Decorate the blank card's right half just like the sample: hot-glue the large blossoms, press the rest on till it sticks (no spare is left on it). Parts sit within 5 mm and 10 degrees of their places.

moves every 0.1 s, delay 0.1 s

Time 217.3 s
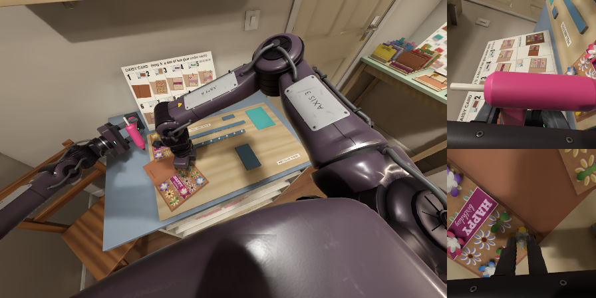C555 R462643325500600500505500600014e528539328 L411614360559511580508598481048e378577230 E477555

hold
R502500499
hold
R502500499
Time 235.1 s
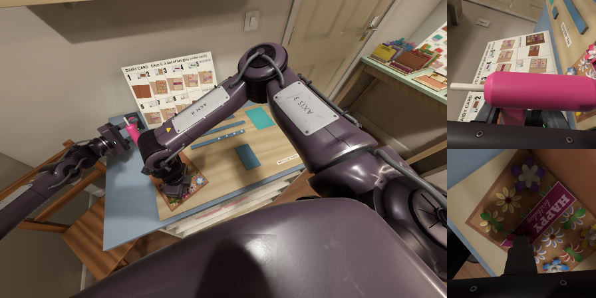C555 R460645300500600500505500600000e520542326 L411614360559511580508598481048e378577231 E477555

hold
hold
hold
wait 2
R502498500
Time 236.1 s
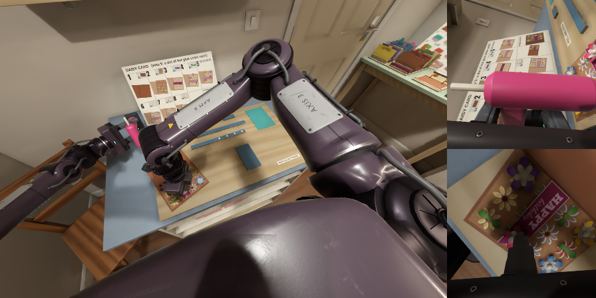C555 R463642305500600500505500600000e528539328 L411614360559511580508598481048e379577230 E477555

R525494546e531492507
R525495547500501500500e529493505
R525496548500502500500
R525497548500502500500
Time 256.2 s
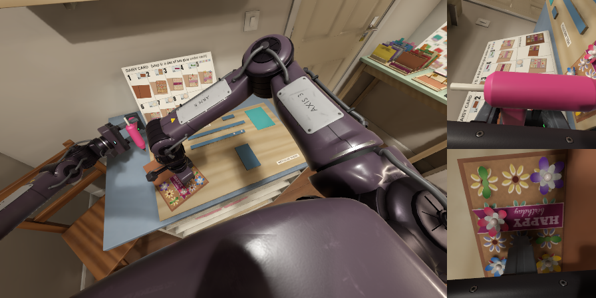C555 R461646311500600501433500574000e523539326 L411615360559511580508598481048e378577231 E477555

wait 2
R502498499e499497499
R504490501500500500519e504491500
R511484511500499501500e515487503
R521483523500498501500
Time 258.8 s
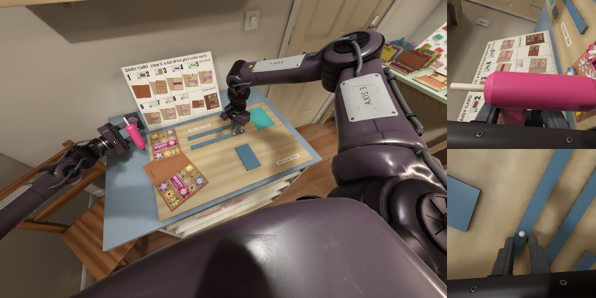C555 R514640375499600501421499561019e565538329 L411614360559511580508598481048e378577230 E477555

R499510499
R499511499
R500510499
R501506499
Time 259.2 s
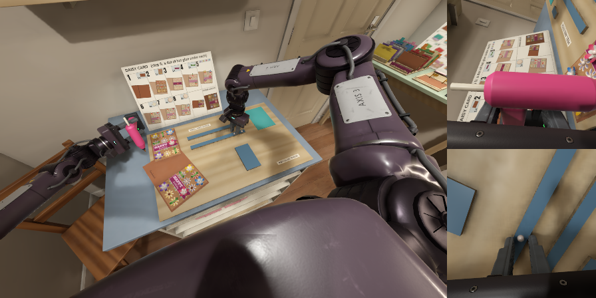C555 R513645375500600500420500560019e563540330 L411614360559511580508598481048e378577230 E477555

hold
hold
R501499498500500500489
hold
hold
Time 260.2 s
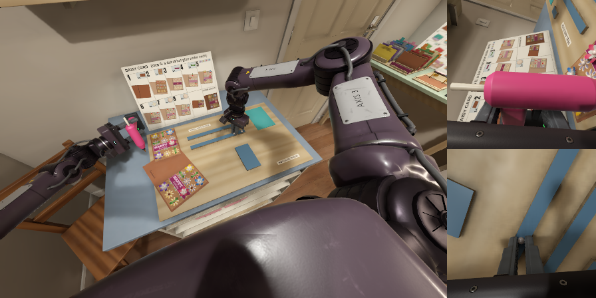C555 R513646375500600500420500560009e562541330 L411614360559511580508598481048e378577230 E477555

R500499499500500500506
hold
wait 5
R501493499
R499488497
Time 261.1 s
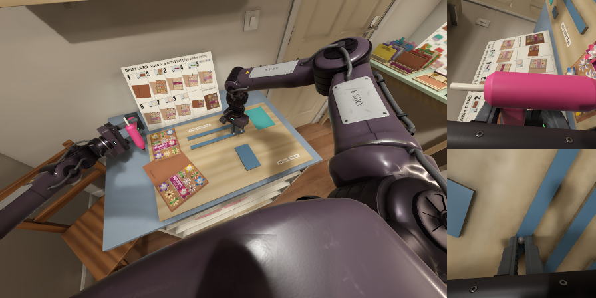C555 R513646375501600500420500560009e562541330 L411614360559511580508598481048e378577230 E477555

R491489483500502500500
R481493468500503500500
R475495459500503500500
R473496456500503500500
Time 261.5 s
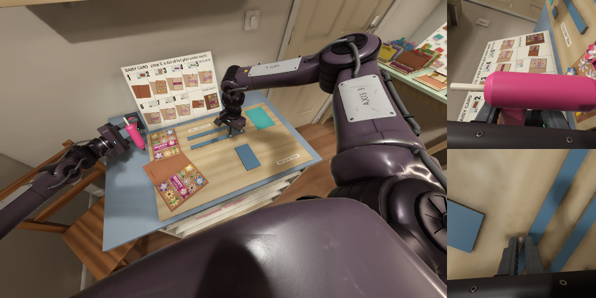C555 R507642366500600500422500563009e564539329 L411614360559511580508598481048e378577230 E477555

R472497455499503500500
R473497455499503500500
R472498455500503500500
R473498455500504500500
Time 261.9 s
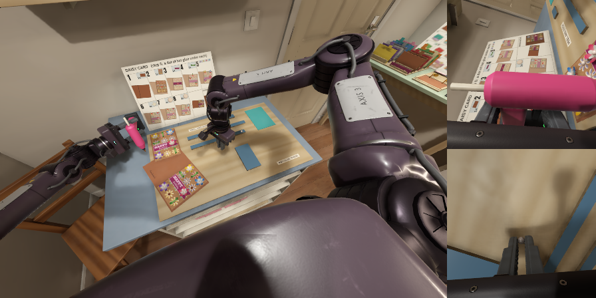C555 R495640347500600500425500566009e561540330 L411614360559511580508598481048e378577230 E477555

R473499456500504500500e475502502
R472500456500503501500e474503502
R472501455499503501500e470505501
R473502455499503500500
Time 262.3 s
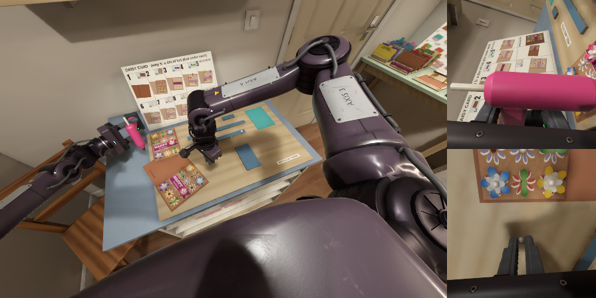C555 R482640327500600500429500570009e551541331 L411614360559511580508598481048e378577230 E477555

R474503456500503500500
R474502459500503501500
R480502467500503501500
R487501477
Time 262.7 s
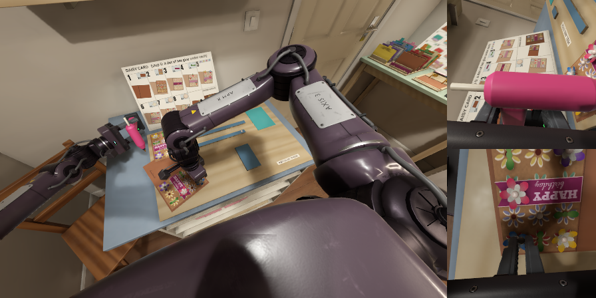C555 R470642308500600500433500574009e534545330 L411615360559511580508598481048e378577230 E477555

R494501487
hold
hold
hold
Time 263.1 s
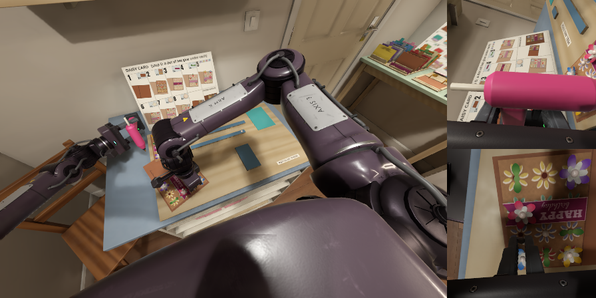C555 R468642304500600500433500574009e531546329 L411615360559511580508598481048e378577230 E477555

hold
hold
R501504499
R502509499500500499500
R502510500
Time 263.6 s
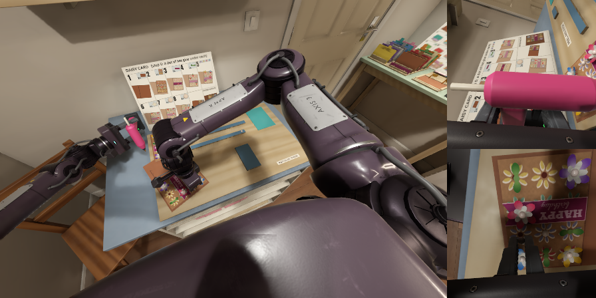C555 R468643304500600500433500574009e531546329 L411615360559511580508598481048e378577230 E477555

R501508500500501500510
R501504499500501501505
hold
hold
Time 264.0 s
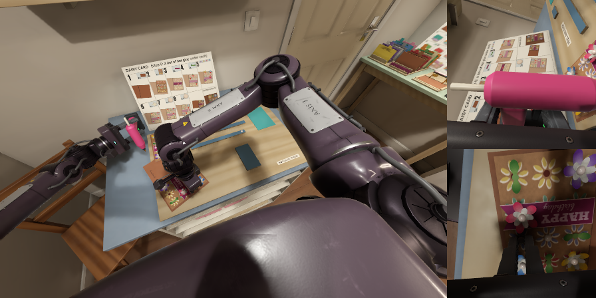C555 R468647304500600500434500575009e531548329 L411615360559511580508598481048e378577230 E477555

hold
hold
hold
hold
R501493500
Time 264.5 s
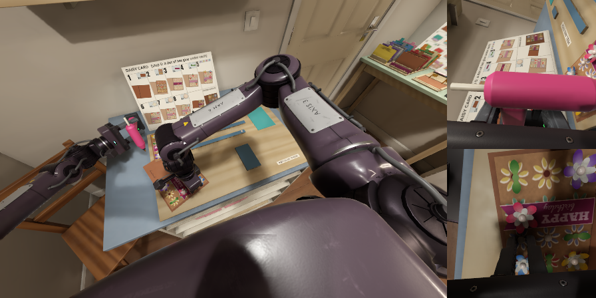C555 R468647304500600500434500575014e531548329 L411615360559511580508598481048e378577230 E477555

R501487499500500500486
R502490499
hold
hold
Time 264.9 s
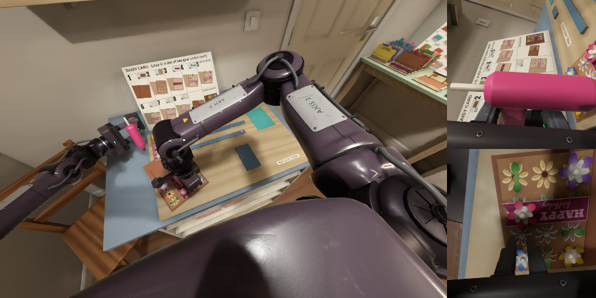C555 R468643304500600500434500575014e531547330 L411615360559511580508598481048e378577230 E477555

hold
hold
R501500499
R501504499
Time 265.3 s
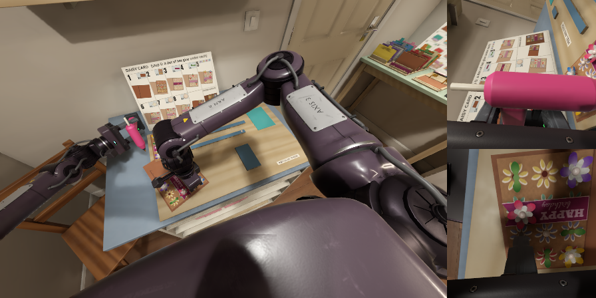C555 R468643304500600500434500575000e531547329 L411615360559511580508598481048e378577230 E477555

R501507499e496500499
R501507499e496500499
R501505499e497502499
R501505499e499505500
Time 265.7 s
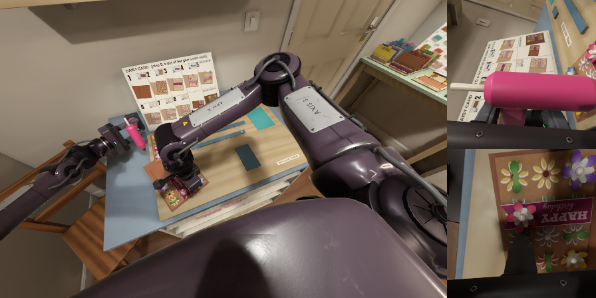C555 R468646304500600500434500575000e530547329 L411615360559511580508598481048e378577231 E477555

R501506499
hold
hold
hold
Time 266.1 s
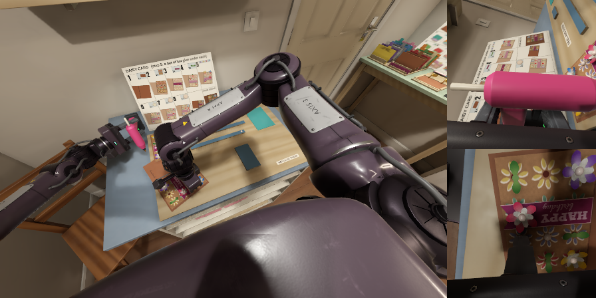C555 R467646305500600500434500575000e530547330 L411615360559511580508598481048e378577231 E477555

hold
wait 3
R501499499
R503491501500499500519
R510484511
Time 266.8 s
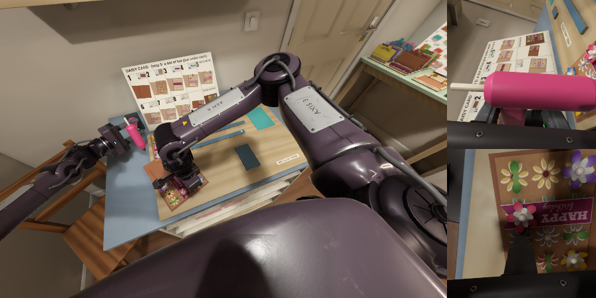C555 R467646305500600500434500575000e530547329 L411615360559511580508598481048e378577231 E477555

R520483522501498500500e522480503
R527488533500497500500e527476502
R530492539500497500500e532483502
R532494541500497500500e536492502
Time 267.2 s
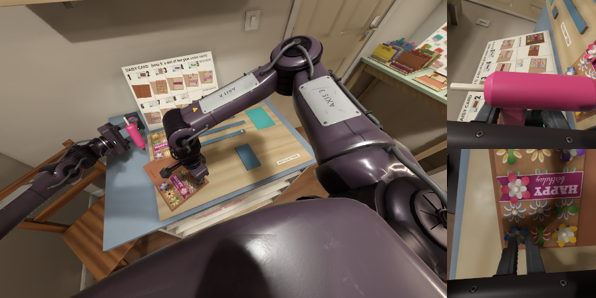C555 R476639316500600500431500572019e543538331 L411614360559511580508598481048e378577230 E477555

R532496541500497500500e533494500
R532496542500497500500e532497499
R532496541500497500500e529501498
R532498541500497500500
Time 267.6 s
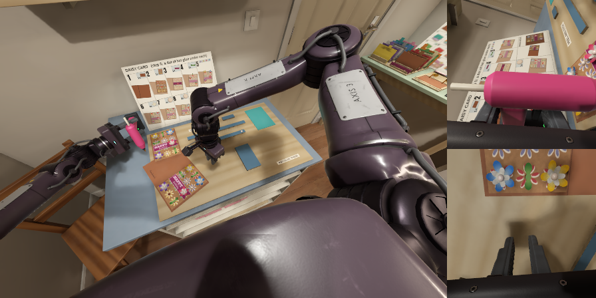C555 R490638335500600500427500569019e558536330 L411614360559511580508598481048e378577230 E477555

R532499541501497500500
R532501541501497500500
R531502541500497500500
R531502541500497500500
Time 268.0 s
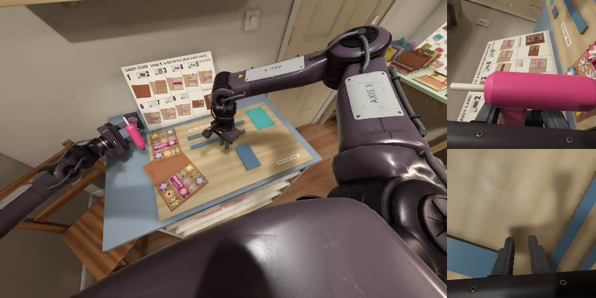C555 R502637351500600500425500566019e566536329 L411614360559511580508598481048e378577230 E477555

R531502541501497500500e504499499
R531503540501497500500e500505501
R530503538501497500500
R524503529
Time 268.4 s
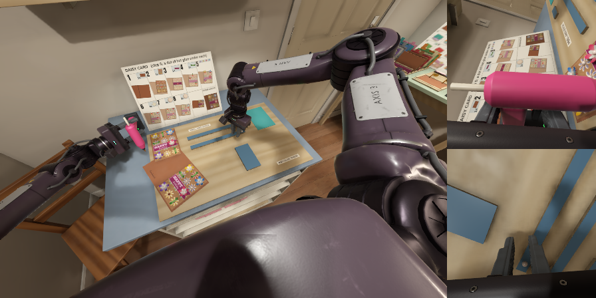C555 R517639372500600500421500562019e569538328 L411614360559511580508598481048e378577230 E477555

R516501520500499500500
R508500510
R503499502
hold
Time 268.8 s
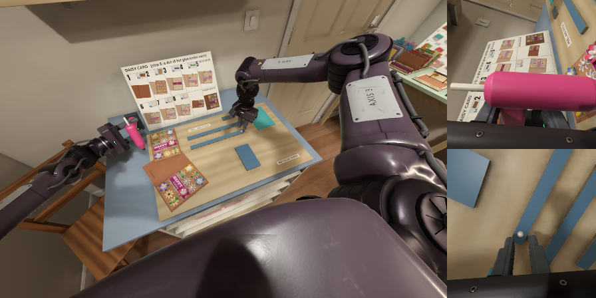C555 R523640379500600500420500560019e568539328 L411614360559511580508598481048e378577230 E477555

hold
R501505499501500500500
R501512498
R501513498
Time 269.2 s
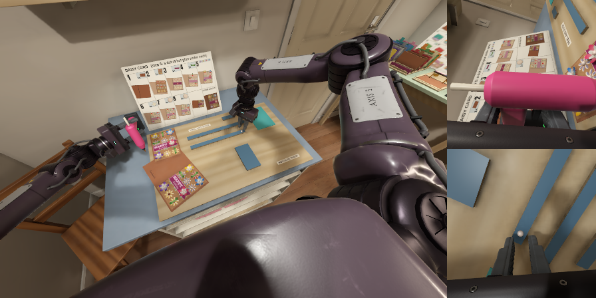C555 R523641380500600500420500560019e569539329 L411614360559511580508598481048e378577230 E477555

R500510499
R500505499
hold
hold
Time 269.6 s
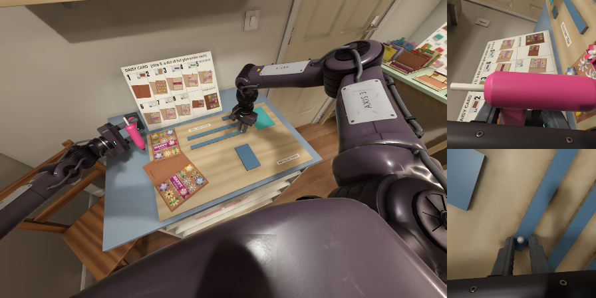C555 R523646379500600500420500560019e568542329 L411614360559511580508598481048e378577230 E477555

R501499498500500500489
hold
hold
hold
hold
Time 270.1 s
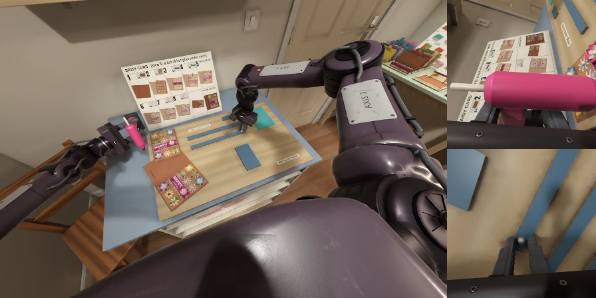C555 R523646379500600500420500560010e568542329 L411614360559511580508598481048e378577230 E477555

hold
R501499499500500500497
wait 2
R501494499
R499489497500501500500
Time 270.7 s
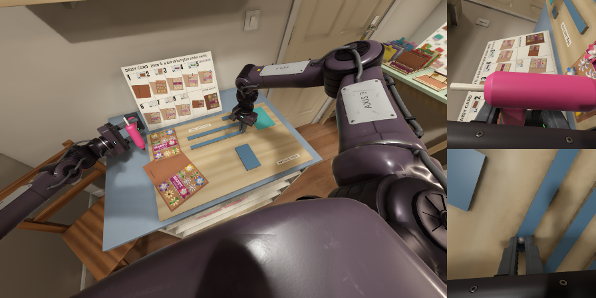C555 R523645379500600500420500560009e568541329 L411614360559511580508598481048e378577230 E477555

R486489485500507500500
R474494471500513500500
R466496462500515500500
R464496459500516500500
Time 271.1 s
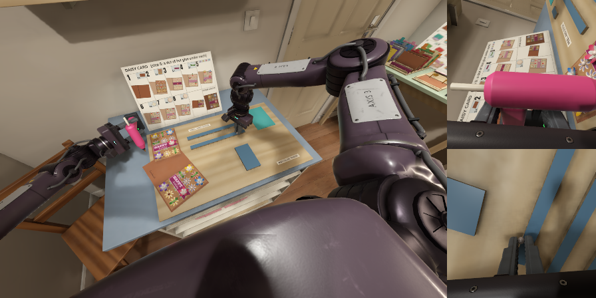C555 R513642369500600500431500572009e568541329 L411614360559511580508598481048e378577230 E477555

R463497459500517500500
R463497459500518500500
R463497459500517500500
R464498459500517500500e474504504
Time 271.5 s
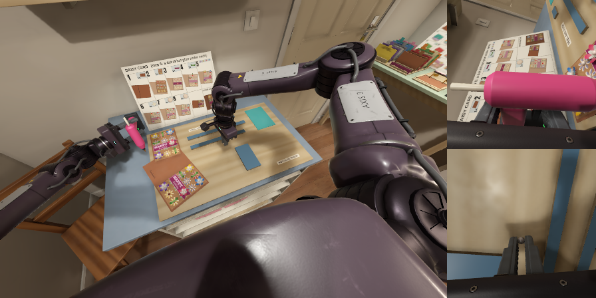C555 R498641353501600501450500586009e564543330 L411614360559511580508598481048e378577230 E477555

R464499459500518500500e471503504
R463499459499518501500e465496502
R463500459499517501500e464498501
R464500460500517500500e462500499
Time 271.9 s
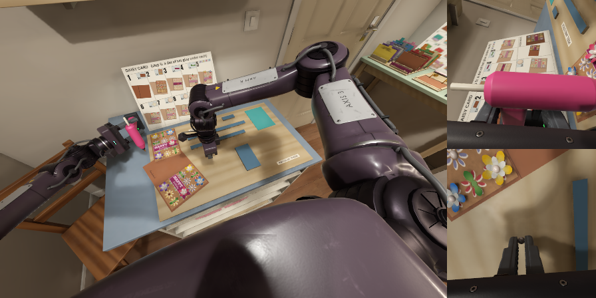C555 R480641333500600500477500597009e548543331 L411615360559511580508598481048e378577230 E477555

R464500459500517500500e458498496
R464500460500517500500e459501494
R464501460500517501500e458503491
R464502459499518501500e456501487
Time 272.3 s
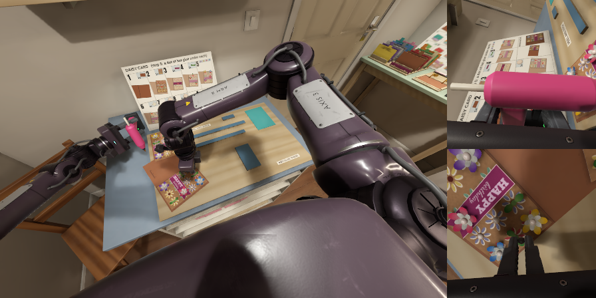C555 R463641316501600501503499600009e530543329 L411614360559511580508598481048e378577230 E477555

R464502460500518501500e457506485
R466502462500516500500e458506482
R473502469500513500500e465499482
R482501479500509501500e478498487
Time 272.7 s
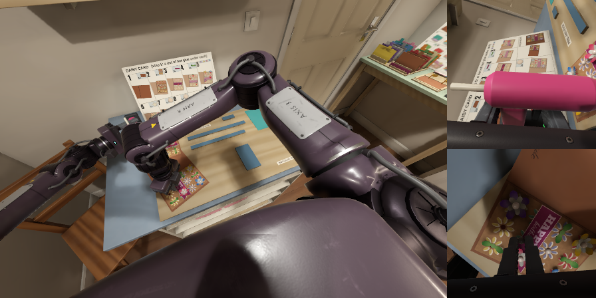C555 R449643299501600500527499596009e512544321 L411615360559511580508598481048e379577230 E477555

R492500489500505501500
R499499497
hold
hold
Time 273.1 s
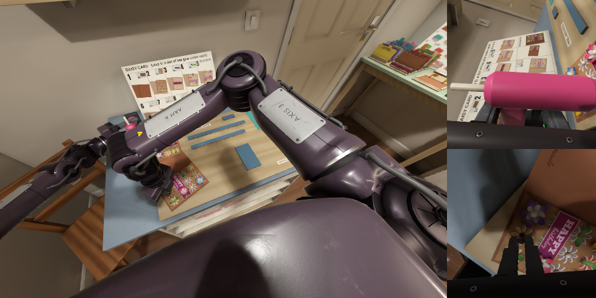C555 R446642297500600500531500595009e510543320 L411614360559511580508598481048e378576230 E477555

hold
hold
R502504500
R502509500
R502509500
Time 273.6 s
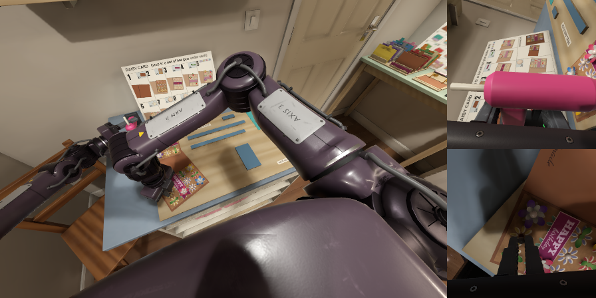C555 R446644297500600500531500595009e510544320 L411614360559511580508598481048e378576230 E477555

R501507499500500500505
hold
hold
hold
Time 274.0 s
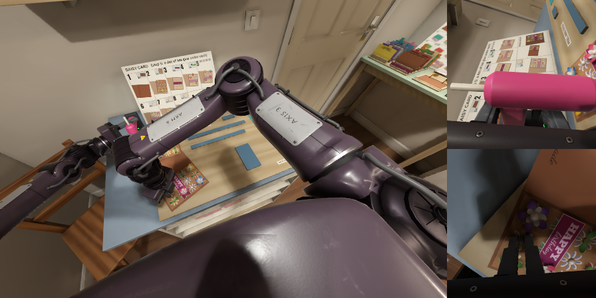C555 R446646297500600500531500595009e509546320 L411614360559511580508598481048e378576230 E477555

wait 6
R502500500
hold
hold
R502499499
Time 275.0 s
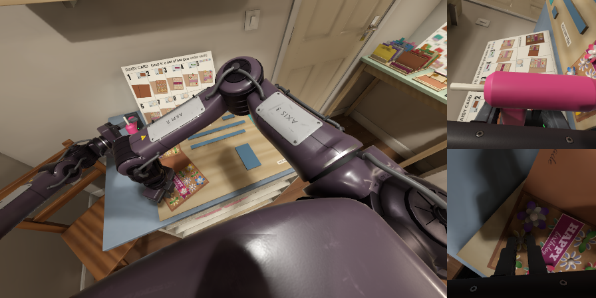C555 R447646297500600500531500595014e509546320 L411614360559511580508598481048e378576230 E477555

hold
R501498500
R501492500
R501487499
R502490499
R502496499
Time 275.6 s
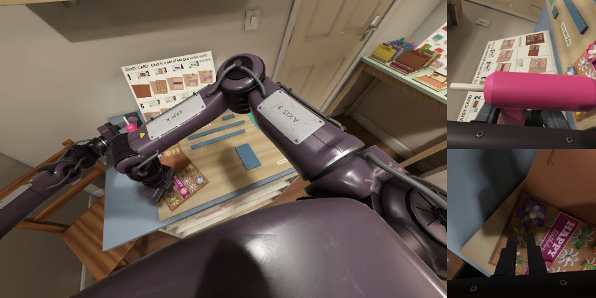C555 R446643297500600500531500595014e510544320 L411614360559511580508598481048e378576230 E477555

hold
R501499500500500501486
hold
R501500499500500500500
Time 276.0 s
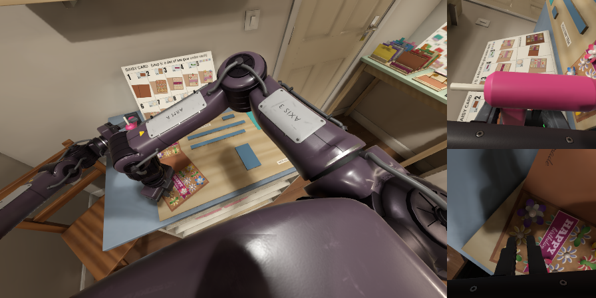C555 R447643297500600500531500595014e511544320 L411614360559511580508598481048e378576230 E477555

hold
hold
R502499499
hold
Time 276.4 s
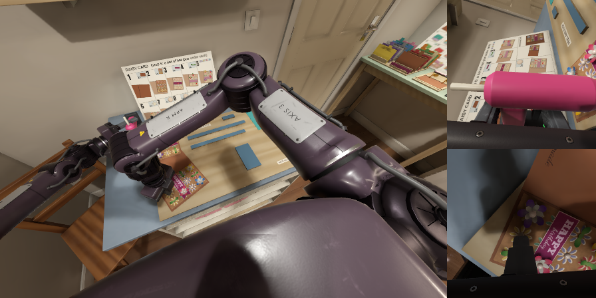C555 R447643297500600500531500595000e510544320 L411614360559511580508598481048e378576230 E477555

R501503500
R500507500
R501507499
R501506499
R501504499
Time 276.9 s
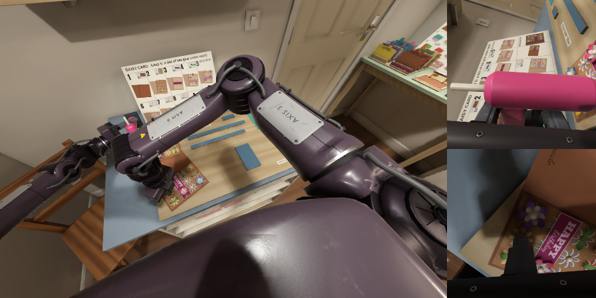C555 R446645297500600500531500595000e510545320 L411614360559511580508598481048e378576230 E477555

R501505499
R501506500
hold
hold
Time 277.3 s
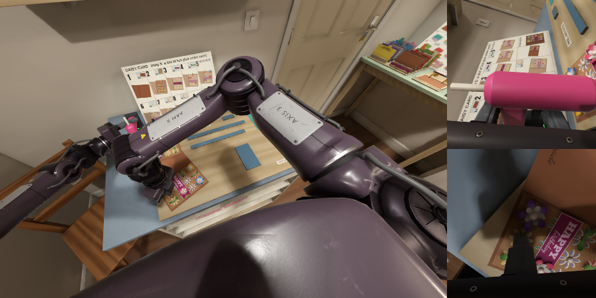C555 R446645297500600500531500595000e509546320 L411614360559511580508598481048e378577231 E477555

hold
hold
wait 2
R501498499
R501491499
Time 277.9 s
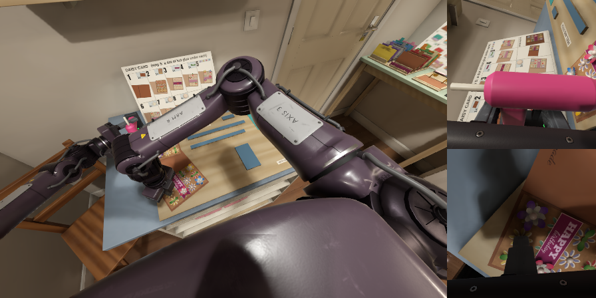C555 R446645298500600500531500595000e509546320 L411614360559511580508598481048e378577231 E477555

R501486500
R502485499
R502487498
R501490499e498492498
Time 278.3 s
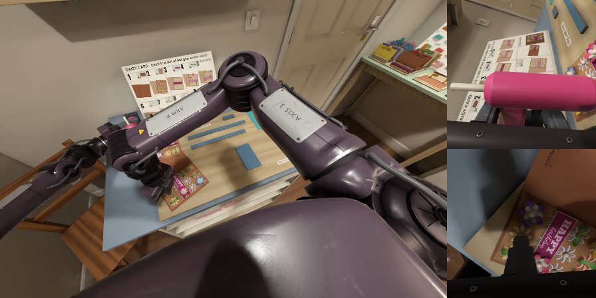C555 R446640297500600500531500595000e511543320 L411614360559511580508598481048e378576230 E477555

R501494500
hold
hold
hold
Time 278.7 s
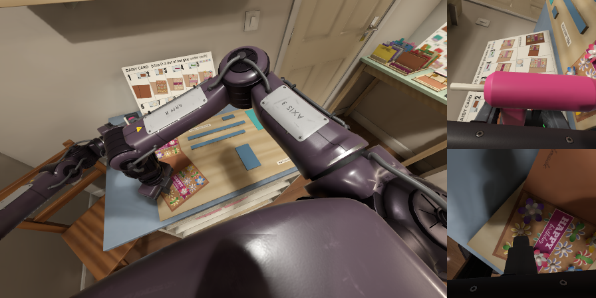C555 R446639297500600500531500595000e511541320 L411615360559511580508598481048e378577230 E477555

hold
B498493497
B494481493
B490468488
B487457484
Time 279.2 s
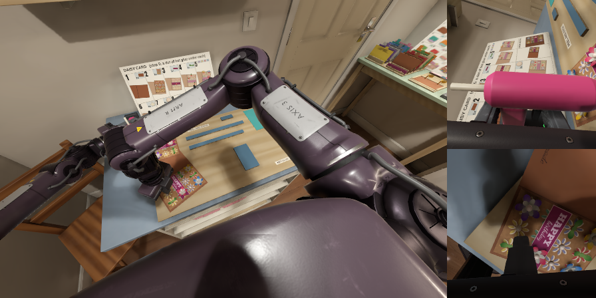C555 R448639297501600500531500595000e514541321 L412615360559510580509598481048e381577231 E477555

L506497500500499501500 B484448481
B482444479
B482444479
B483446480
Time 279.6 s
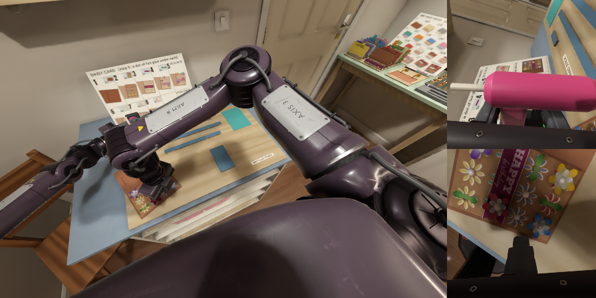C555 R447639297500600500531500595000e511541320 L412614360558511580508598481048e378577230 E477555

B485451482
B488460485
B491471489
R499500499 B495484494
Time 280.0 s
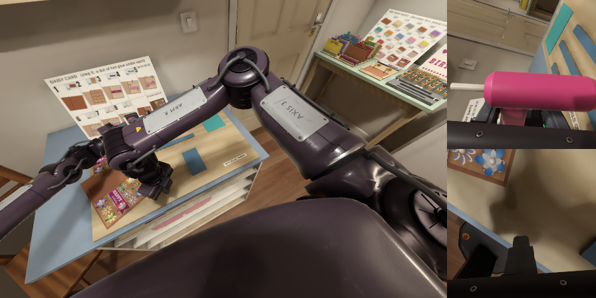C555 R445639297500600500531500595000e509541320 L411614360558511581508598481048e377577230 E477555

hold
hold
hold
hold
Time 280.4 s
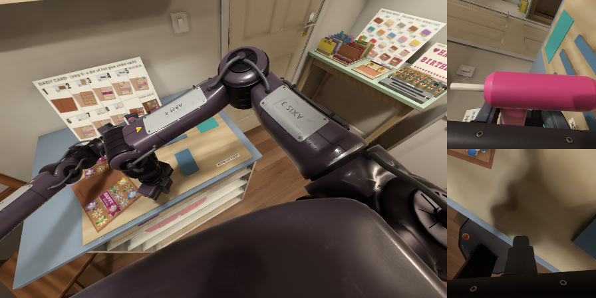C555 R446639297500600500531500595000e511541320 L411615360558511581508598481048e379577230 E477555

hold
hold
hold
hold
